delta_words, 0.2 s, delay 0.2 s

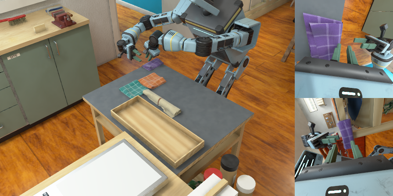R -116 1035 1792, 65 7 -76, -4 100 6, 42. L -52 1001 1720, -29 89 35, -57 -46 68, 20. Base. Camera 1890, -4 62 79, 100 6 0

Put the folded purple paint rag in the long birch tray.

R right 0 L right 14 up 9 near 9 tipnear 2 tipright 2
